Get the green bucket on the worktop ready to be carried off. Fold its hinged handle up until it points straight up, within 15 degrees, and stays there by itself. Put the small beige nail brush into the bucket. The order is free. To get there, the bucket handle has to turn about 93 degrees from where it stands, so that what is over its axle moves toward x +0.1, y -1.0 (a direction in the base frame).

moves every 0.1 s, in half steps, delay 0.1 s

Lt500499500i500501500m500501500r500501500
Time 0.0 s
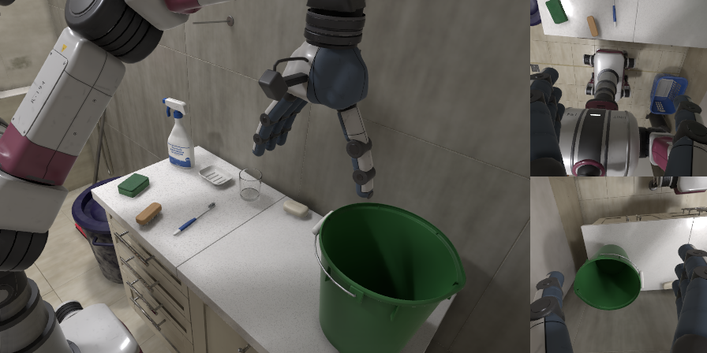C535 R515562345500600500427500568126t500425645i523574647m500574647r477574647e448528379 L431546429500600500573500432126t500576645i523426647m500426647r477426647e363524449

L499516504t500491500i500509500m500509500r500509500
L496540512501496498500t500488500i500512500m500512500r500512500
L492564521501494498500t500489500i500511500m500511500r500511500
L490582527500494497500t500491500i500511500m500511500r500511500
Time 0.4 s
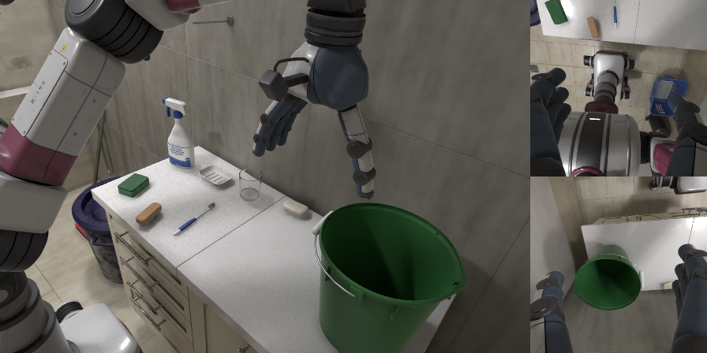C535 R515562345500600500427500568126t500425645i523574647m500574647r477574647e448528379 L430554432501600501575500433111t500565645i523437647m500437647r477437647e360525455

L488596531500492497500t500493500i500511500m500511500r500511500
L488602531501492498500t500494500i500511500m500511500r500511500
L488602531501492498500t500494500i500511500m500511500r500511500
L490602532500492497500t500493500i500511500m500511500r500511500
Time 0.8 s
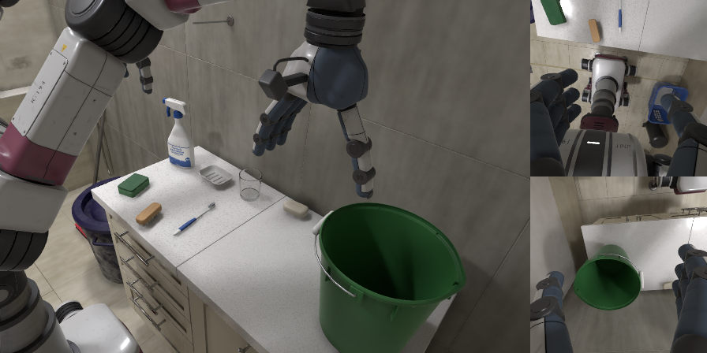C535 R515562345500600500427500568126t500425645i523574647m500574647r477574647e448528379 L428576438502600501578499438091t500558646i523449647m500449647r477449647e354529468

L490602532500492497500t500492500i500511500m500511500r500511500
L489602534501492498500t500491499i500509500m500509500r500509500
L487602532501492498500t500490499i500505500m500505500r500505500
L488602531500492497500t500490500i500503500m500503500r500503500
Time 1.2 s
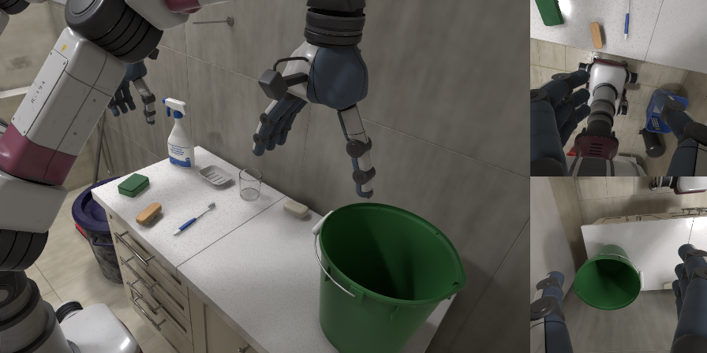C535 R515562345500600500427500568126t500425645i523574647m500574647r477574647e448528379 L426595444504600502581498442074t500551645i523460647m500460647r477460647e351533475

L490602532501492496500t500490500e493522527
L490602532502490497500t500498500i500503500m500503500r500503500e497522525
L488600531501490498500t500490499i500508499m500508499r500508499e502528526
L488602531501492498500t500499500i500501500m500501500r500501500
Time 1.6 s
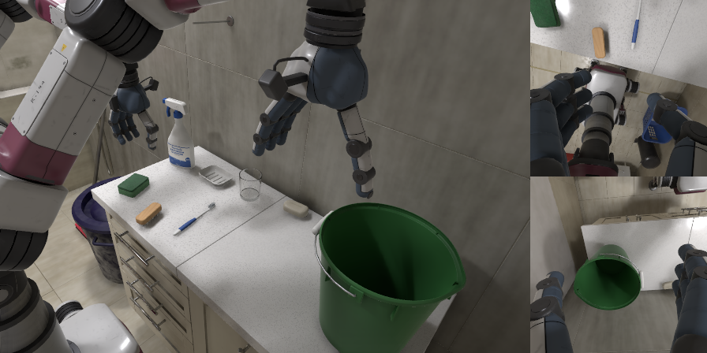C535 R515562345500600500427500568126t500425645i523574647m500574647r477574647e448528379 L423617451506600503585497447064t500543645i523462647m500462647r477462647e350538481

L489604534500492497500t500490498i500504499m500504499r500504499
L490602532501492496500t500499500i500496500m500496500r500496500
L488602531502492497500t500501500i500497500m500497500r500497500
L488602531502492497500t500503500
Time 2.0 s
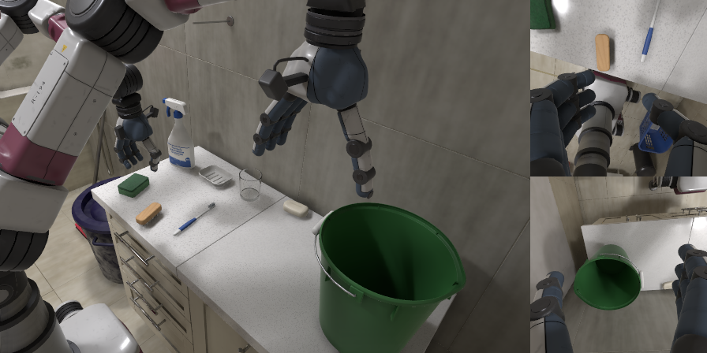C535 R515562345500600500427500568126t500425645i523574647m500574647r477574647e448529379 L421642459508600503588495453057t500538645i523464646m500464646r477464646e353548488

L489598529501492498500t500502500
L489590529501492498500
L491576523501494498500
L493556517500496497500
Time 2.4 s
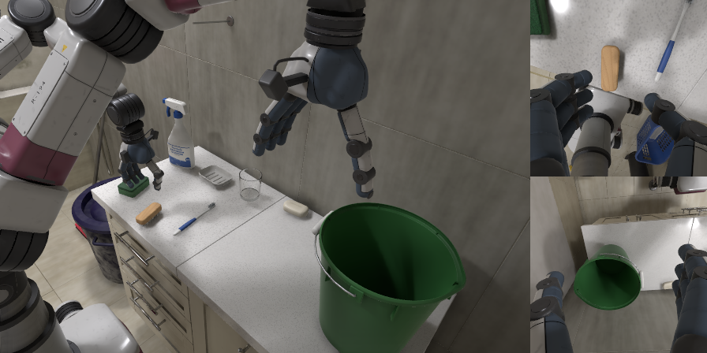C535 R516562345500600500427500568126t500425645i523574647m500574647r477574647e448529379 L419660464508600504590494458060t500540645i523462647m500462647r477462647e356555491

L496534512
L498514506501498498500
hold
hold
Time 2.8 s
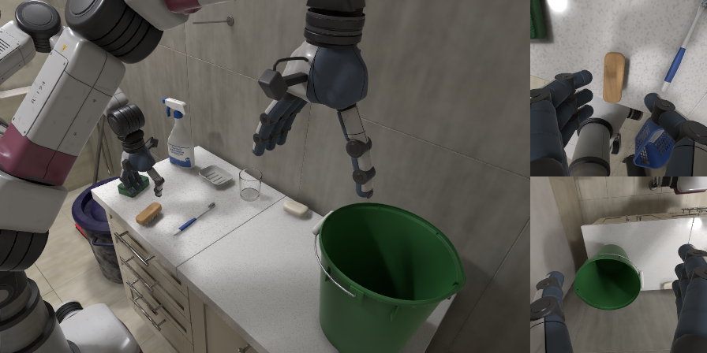C535 R515562345500600500427500568126t500425645i523574647m500574647r477574647e448529379 L418666466509599504591493459060t500540645i523462647m500462647r477462647e357559493

L500502500
L497520498500502500500
L493540495
L492558494
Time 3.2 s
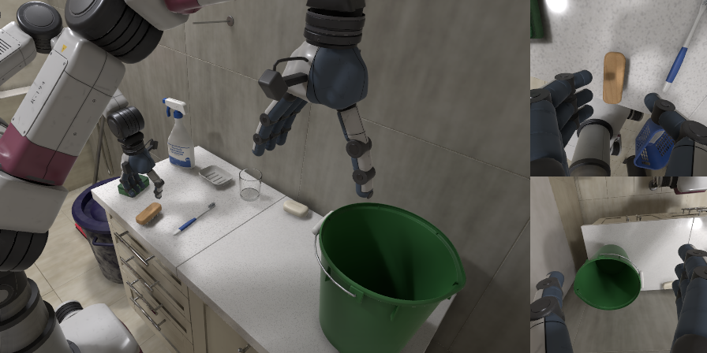C535 R515562345500600500427500568126t500425645i523574647m500574647r477574647e448529379 L418669466510599504591493458060t500540645i523462647m500462647r477462647e358560493

L495568494500502500500
L498566496
L500556500
L500540500
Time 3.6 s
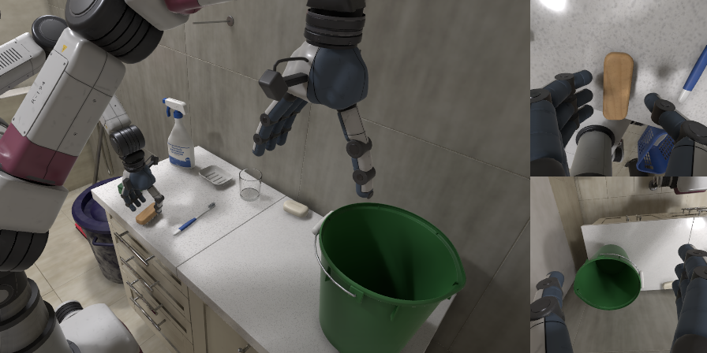C535 R516562345500600500427500568126t500425645i523574647m500574647r477574647e448529379 L417682465509599504590493458060t500540645i523462647m500462647r477462647e363567493

L500526500
L500512500
L500504500
hold
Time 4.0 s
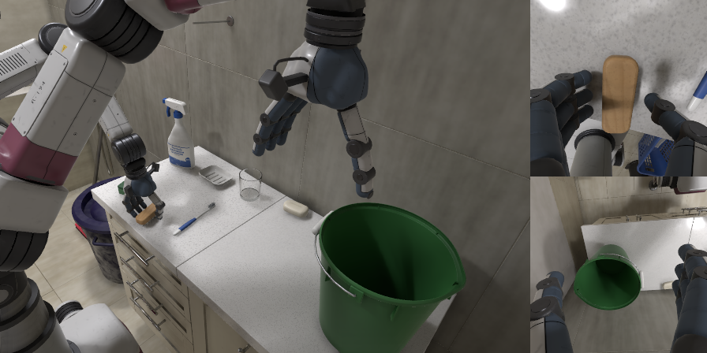C535 R515562345500600500427500568126t500425645i523574647m500574647r477574647e448529379 L417687465509599504590493458060t500540645i523462647m500462647r477462647e366571493

hold
Lt500496500i500504500m500504500r500504500
Lt500495500i500505500m500505500r500505500
hold
Lt500495500i500505500m500505500r500505500
Lt500495500i500505500m500505500r500505500
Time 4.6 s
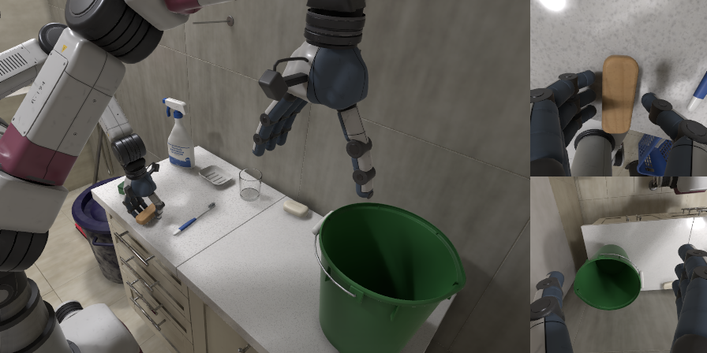C535 R515562345500600500427500568126t500425645i523574647m500574647r477574647e448529379 L417687465509599504590493458052t500536645i523466647m500466647r477466647e366571493

Lt500495500i500505500m500505500r500505500
Lt500495500i500505500m500505500r500505500
Lt500495500i500505500m500505500r500505500
Lt500495500i500505500m500505500r500505500
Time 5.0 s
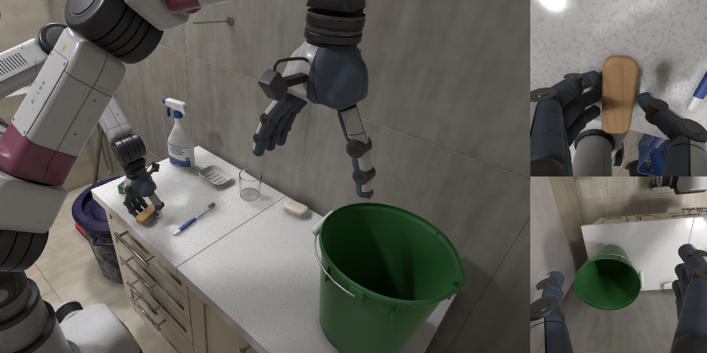C535 R515562345500600500427500568126t500425645i523574647m500574647r477574647e448529379 L417687465509599504590493458042t500531645i523472647m500472647r477472647e366571493

Lt500495500i500505500m500505500r500505500
Lt500495500i500505500m500505500r500505500
Lt500500501i500505500m500505500r500505500
Lt500497499i500501499m500501499r500501499
Lt500490497i500503499m500503499r500503499
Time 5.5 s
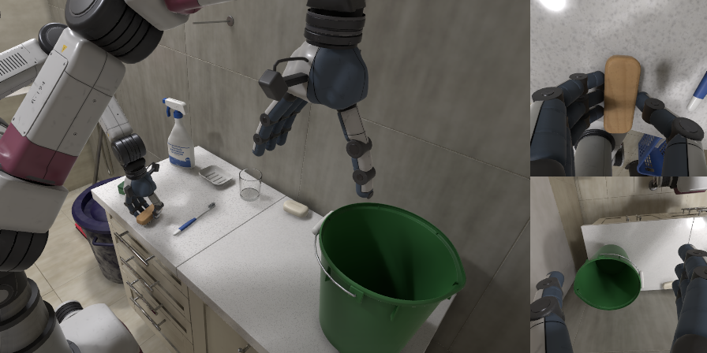C535 R515562345500600500427500568126t500425645i523574647m500574647r477574647e448529379 L417687465509599504590493458034t500528645i523477647m500477647r477477647e366571493

Lt500483495i500506498m500506498r500506498
Lt500483494i500508498m500508498r500508498
L500496500t500484495i500509498m500509498r500509498
L504474498
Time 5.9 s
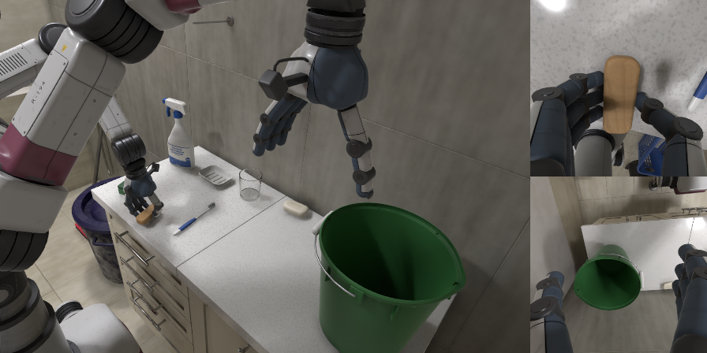C535 R515562345500600500427500568126t500425645i523574647m500574647r477574647e448529379 L417687465509599504590493458031t500526645i523477647m500477647r477477647e366571493

L511448495
L525426489500502500500
L541420480500506500500
L566438469500512500500
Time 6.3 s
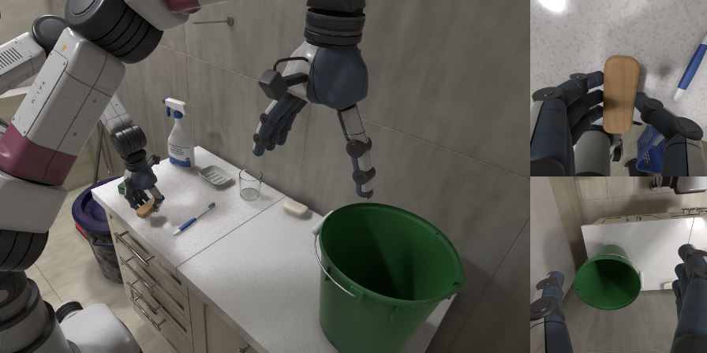C535 R515562345500600500427500568126t500425645i523574647m500574647r477574647e448529379 L419677464510599504590493457031t500525644i523477647m500477647r477477647e364566492

L586464458500516500500
L597484453500518500500
L601496451500520500500
L601500451500520500500
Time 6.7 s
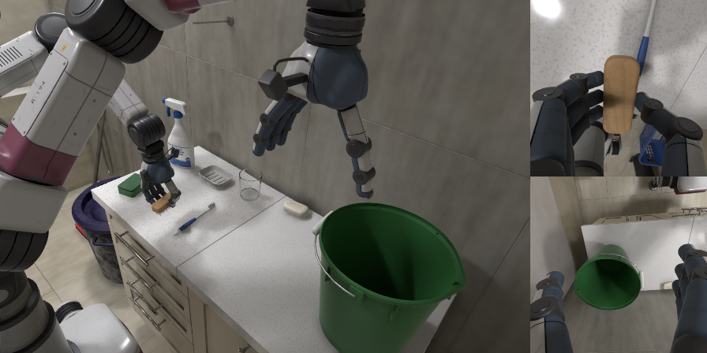C535 R516562345500600500427500568126t500425645i523574647m500574647r477574647e448529379 L439668454509599503584494446031t500525644i523477647m500477647r477477647e377568483

L600502453501518498500
L596510455501518498500
L586522458500516497500
L568542467500512497500
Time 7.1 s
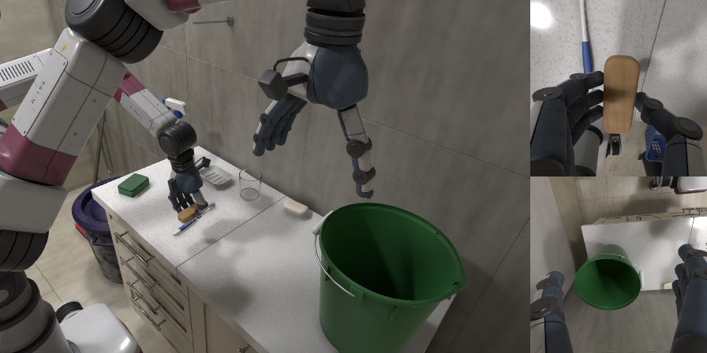C535 R515562345500600500427500568126t500425645i523574647m500574647r477574647e448529379 L457669446509600502577494436031t500525644i523477647m500477647r477477647e387575474

L548560477501508498500
L528566488
L515560496
L507544500e503540495
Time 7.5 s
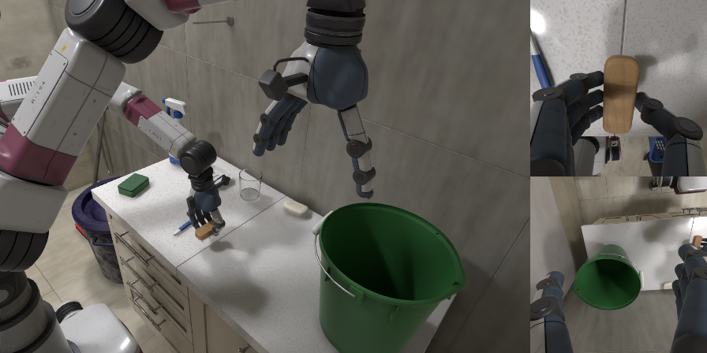C535 R516562345500600500427500568126t500425645i523574647m500574647r477574647e448529379 L468680440509600501573494432031t500525644i523477647m500477647r477477647e395588465

L503530500e499532502
hold
hold
L502500501
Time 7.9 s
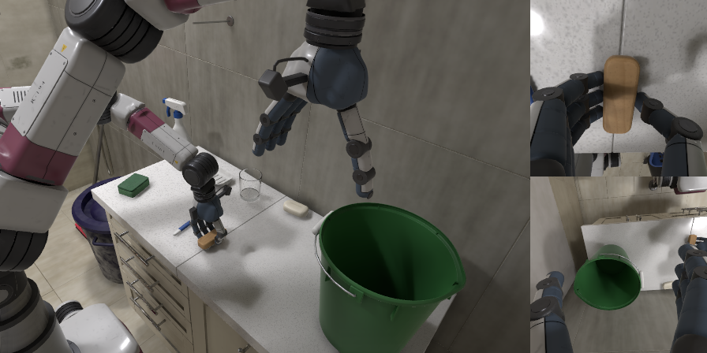C535 R515562345500600500427500568126t500425645i523574647m500574647r477574647e448529379 L469687440510600501573494432031t500525644i523477647m500477647r477477647e396595464

hold
hold
hold
Re487482484
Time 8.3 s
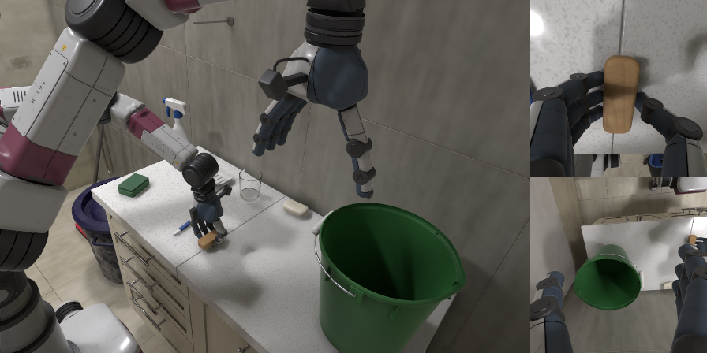C535 R516562345500600500427500568126t500425645i523574647m500574647r477574647e448528379 L470687440510599501573494432031t500525644i523477647m500477647r477477647e396595464

Re473466466
Re468462455
Re471464450
Re474468447
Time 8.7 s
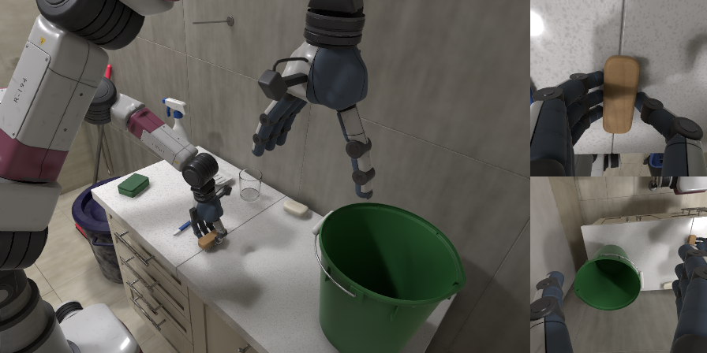C535 R515562345500600500427500568126t500425645i523574647m500574647r477574647e444523373 L469687440510599502573494432031t500525644i523477647m500477647r477477647e396595464

Rt500501500i500499500m500499500r500499500e478470445 Lt500486495
R494510508t500509500i500491500m500491500r500491500e476476458 L498498499t500493498i500504499m500504499r500504499
R487528525t500512500i500488500m500488500r500488500e471486492 L500496500t500501500i500499500m500499500r500499500
R479548544t500511500i500489500m500489500r500489500e467496526 L500494500t500502500i500498500m500498500r500498500
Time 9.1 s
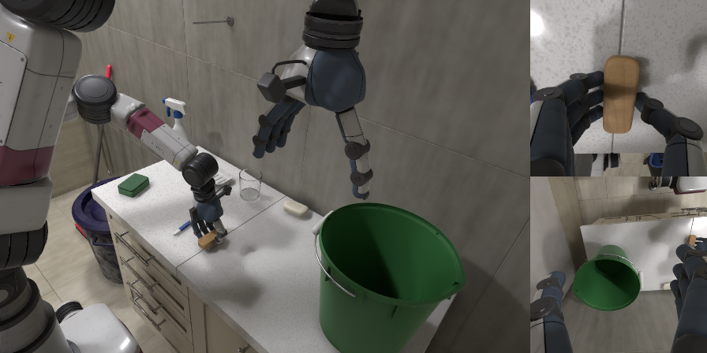C535 R514565347500600500427500568117t500431646i523566647m500566647r477566647e437516363 L469686440510599502573494432033t500526645i523476647m500476647r477476647e396595464

R471560558t500509499i500490499m500490499r500490499e464502543 L500494503t500503500i500497500m500497500r500497500
R467570565t500507499i500489499m500489499r500489499e461506551 L500490500t500503500i500496500m500496500r500496500
R464574565t500506500i500489500m500489500r500489500 L498482499t500509500i500491500m500491500r500491500
R465574566t500506500i500488500m500488500r500488500 L500466500t500516500i500484500m500484500r500484500
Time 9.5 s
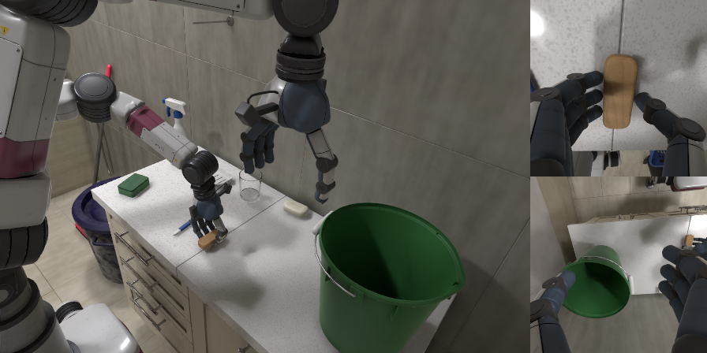C535 R508577359500600500427500568097t500440645i523555646m500555646r477555646e431517370 L470685440510599502573494432038t500529645i523473647m500473647r477473647e396594464

R465574566t500507500i500487500m500487500r500487500 L499450502t500517501i500483500m500483500r500483500
R465574566t500508500i500488500m500488500r500488500 L490432507
R465574566t500509500i500495500m500495500r500495500e472514536 L476420517t500508500
R464574568t500510500i500496500m500496500r500496500e476502513 L455424529
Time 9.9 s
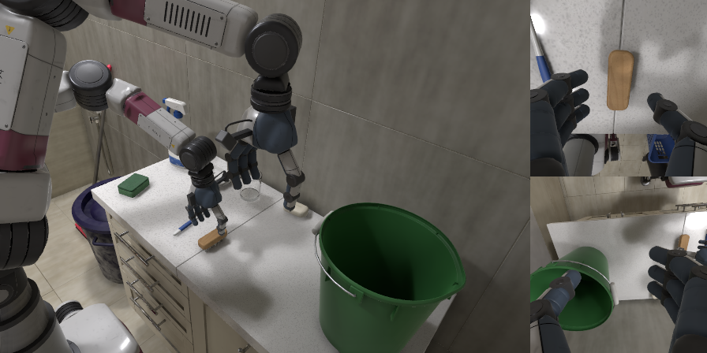C535 R501593373500600500427500568077t500447645i523541647m500541647r477541647e424520382 L468673441510599502573494432071t500545645i523457647m500457647r477457647e394587467

R464574568t500510500e484492491 L436436543
R465574566t500506500i500499500m500499500r500499500e491494491 L424448549
R465574566t500505500i500495500m500495500r500495500e497498498 L420454551
R464574568i500499500m500499500r500499500e501504506 L419458553
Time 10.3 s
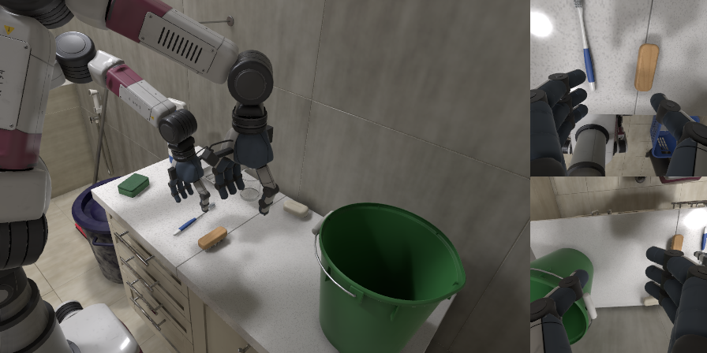C535 R492612389500600499427500568065t500456645i523539647m500539647r477539647e420521383 L452658451511599502573493432075t500547645i523455647m500455647r477455647e379571482

R464574568t500504499e506508512 L420458554
R465574566t500507499i500497500m500497500r500497500e511510515 L419458553
R465574566t500514498i500493499m500493499r500493499e514514518 L417458554
R465574566t500501500i500501500m500501500r500501500e515520523 L417458554
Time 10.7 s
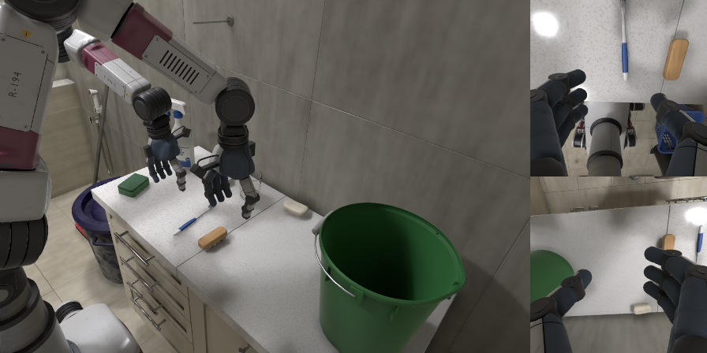C535 R486626401500600499427500568059t500460645i523536647m500536647r477536647e421522386 L437650460511599502573493432075t500547645i523455647m500455647r477455647e366564490

R465574566e519524528 L419458555
R465574566e522524528 L423460553
R465574566e528528527 L428464547
R465576566e528532530 L441470539
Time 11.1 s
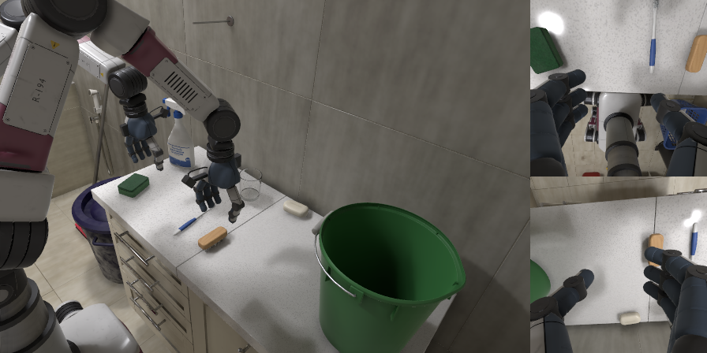C535 R478642416500600499427501568059t500461645i523538647m500538647r477538647e425527392 L420641471511599502573493432075t500547645i523455647m500455647r477455647e346559497

R465576566e528538532 L456476530
R467572565e528540532 L475486519
R469566561e528540530 L487496508
R475554549e525534523
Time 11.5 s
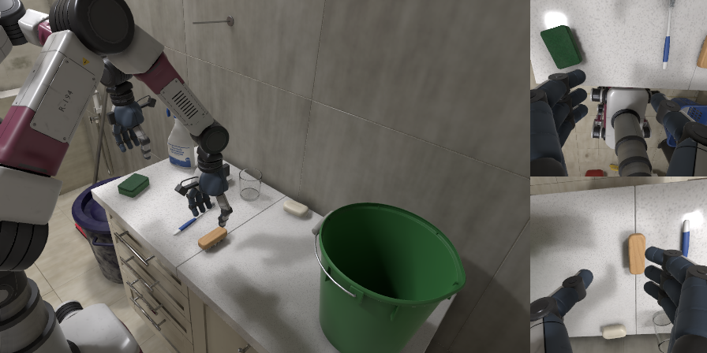C535 R471658430500600499427501568060t500460645i523538647m500538647r477538647e431536399 L412637477511599501573493432075t500547645i523455647m500455647r477455647e333557500

R482542536e521528515
R488526524e514516508
hold
hold
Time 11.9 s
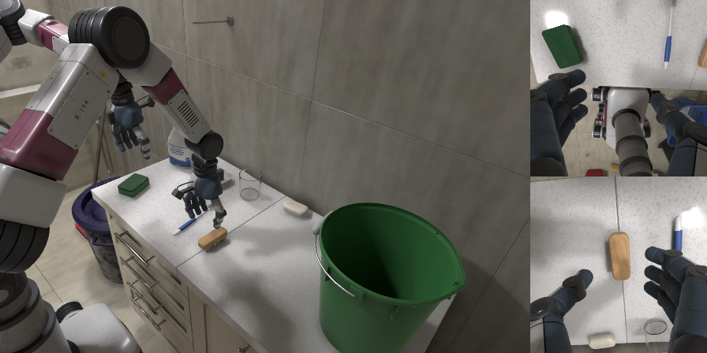C535 R467665437500600500427500568060t500460645i523538647m500538647r477538647e435542404 L412637477510599502573494432075t500547645i523455647m500455647r477455647e333557500

R500500497
hold
R505512503
R509532509
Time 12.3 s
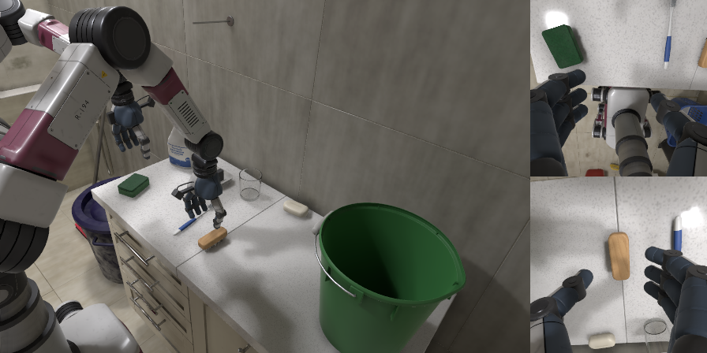C535 R467666437500600500427500568060t500460645i523538647m500538647r477538647e435542404 L412637477510599502573494432075t500547645i523455647m500455647r477455647e333557500

R512552514
R514566518
R511568513
R505562506
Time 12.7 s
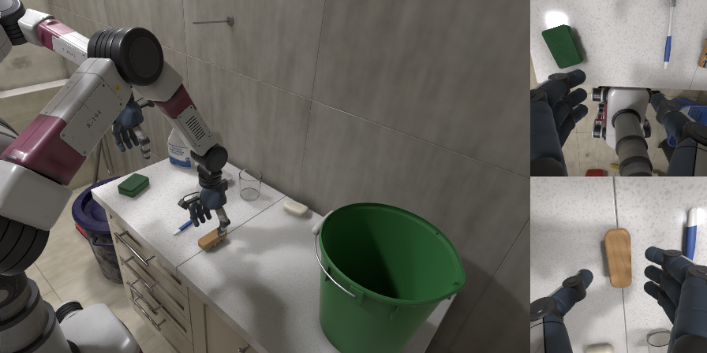C535 R470677439500600500427500568060t500460645i523538647m500538647r477538647e439551408 L412637477510599502573494432075t500547645i523455647m500455647r477455647e333557500

R503548502501498498500
R500534500
R500520500
hold
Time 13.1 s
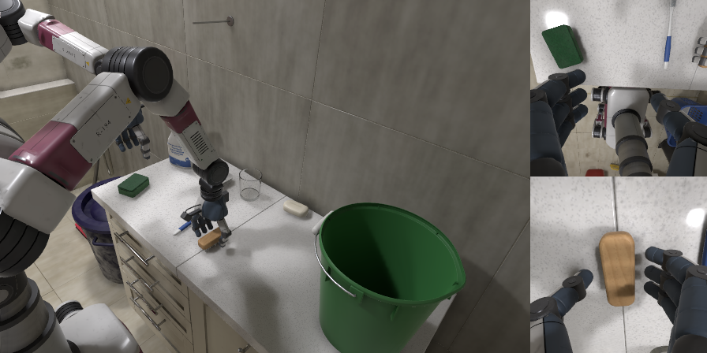C535 R470687440500600500426500568060t500460645i523538647m500538647r477538647e442559412 L412637477510599502573494432075t500547645i523455647m500455647r477455647e333557500

hold
Rt500501500i500499500m500499500r500499500
Rt500505500i500495500m500495500r500495500
hold
Rt500505500i500495500m500495500r500495500
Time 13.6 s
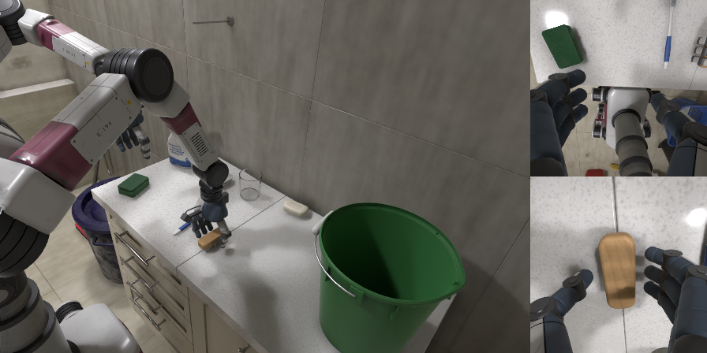C535 R470687440500600500426500568058t500461645i523537647m500537647r477537647e442560412 L412637477510599502573494432075t500547645i523455647m500455647r477455647e333557500

Rt500505500i500495500m500495500r500495500
Rt500505500i500495500m500495500r500495500
Rt500505500i500495500m500495500r500495500
Rt500505500i500495500m500495500r500495500
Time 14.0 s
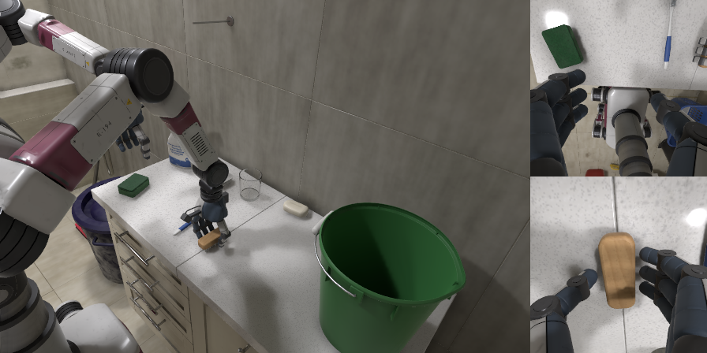C535 R470687440500600500426500568047t500466645i523531647m500531647r477531647e442560412 L412637477510599502573494432075t500547645i523455647m500455647r477455647e333557500

Rt500505500i500495500m500495500r500495500
Rt500505500i500495500m500495500r500495500
Rt500505500i500495500m500495500r500495500
Rt500505500i500495500m500495500r500495500
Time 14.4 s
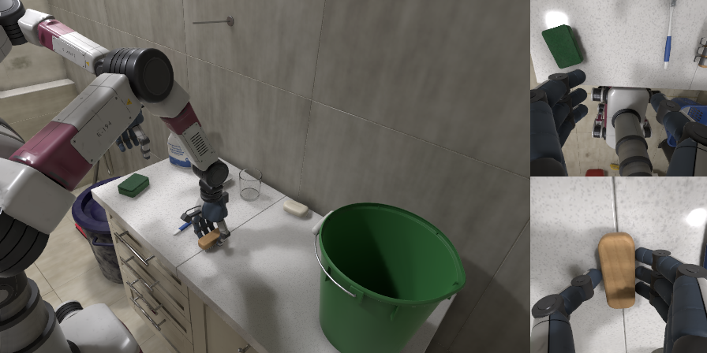C535 R470687440500600500426500568036t500472645i523526647m500526647r477526647e442560412 L412637477510599502573494432075t500547645i523455647m500455647r477455647e333557500

Rt500501500i500495500m500495500r500495500
Rt500505498i500498499m500498499r500498499
Rt500512496i500496498m500496498r500496498
Rt500518494i500494498m500494498r500494498
Ri500493498m500493498r500493498
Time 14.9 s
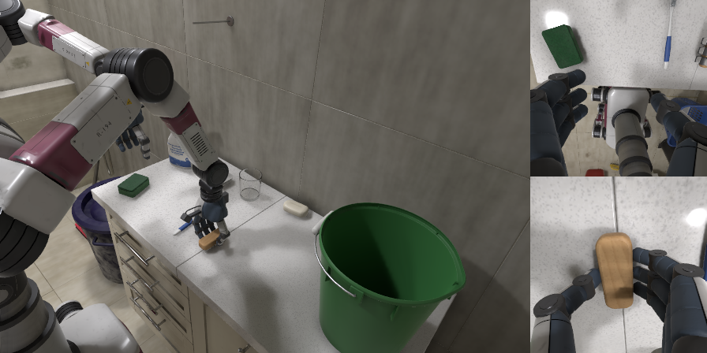C535 R470687440500600500426500568032t500474645i523523646m500523646r477523646e442560412 L412637477510599502573494432075t500547645i523455647m500455647r477455647e333557500

R501482498i500492498m500492498r500492498
R504452498i500491498m500491498r500491498
R516424492
R530410482500500497500
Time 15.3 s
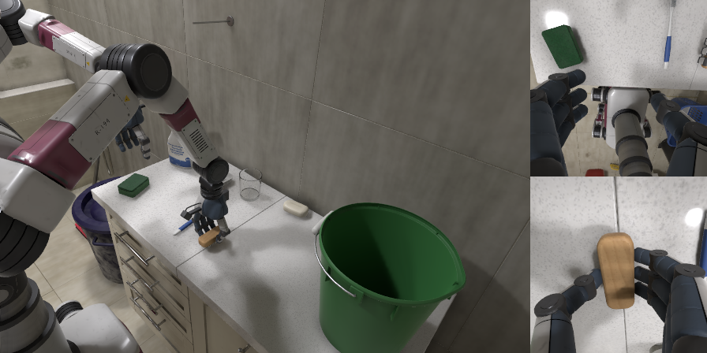C535 R470683440500600500427500568031t500475644i523523646m500523646r477523646e441556411 L412637477510599501573494432075t500547645i523455647m500455647r477455647e333557500

R547406475501500496500e479442471
R559410468501498496500e485450470
R564414465501498496500
R565416463501498496500e496460468
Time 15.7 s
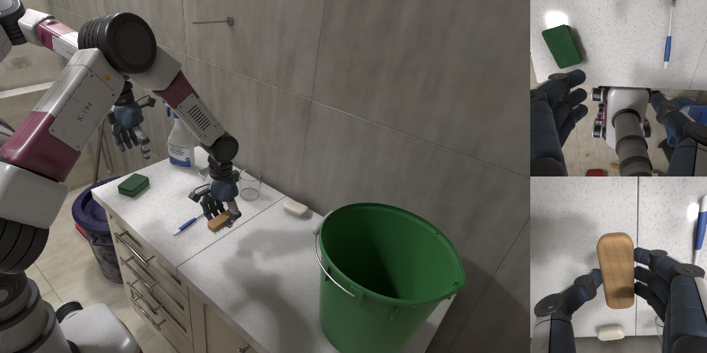C535 R480663435503600501426502567031t500475644i523523647m500523647r477523647e437544404 L412637477510599501573494432075t500547645i523455647m500455647r477455647e333557500

R568416463499498494500e492466473
R567414464500498493500
R567414464e497472473 L500500500
R565416463501500496500e496478478
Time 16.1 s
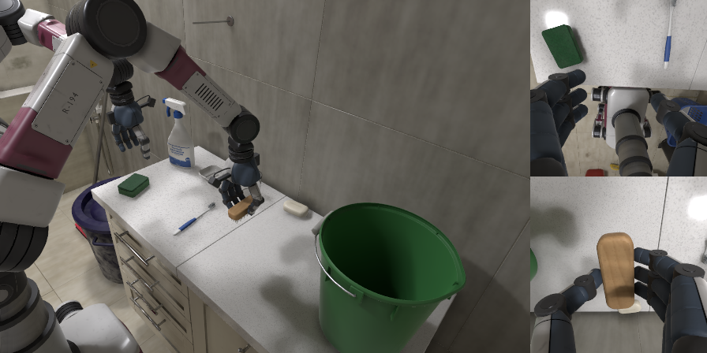C535 R494645427507600502425504566031t500475644i523523647m500523647r477523647e437536397 L412637477510599501573494432075t500547645i523455647m500455647r477455647e333557500

R568418463500498493500e501482478
R569420461500498493500e504488483
R573424459500498493500e509498491
R579432458500498493500e517504493
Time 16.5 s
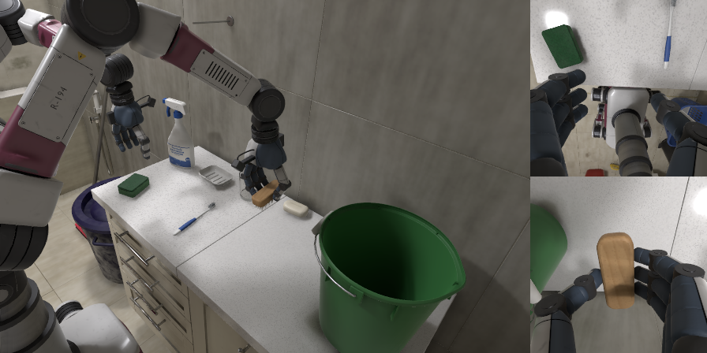C535 R509627419511599503425506565031t500475644i523523647m500523647r477523647e437532392 L412637477510599501573494432075t500547645i523455647m500455647r477455647e333557500

R584440454500498493500e529510494
R588450452501498491500e537516497
R592460450501498491500e546522494
R596470448501498491500e556530490
